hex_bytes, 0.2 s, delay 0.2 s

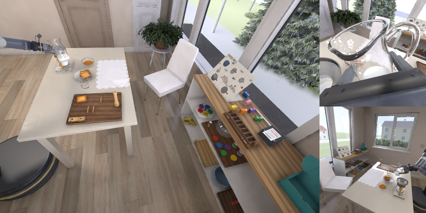R -806 690 1205, 81 31 49, 58 -47 -67, 90. Base. Camera 942, 8 74 66, 99 -11 0

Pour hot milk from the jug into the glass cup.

88385E7CF8967F1988592800800800
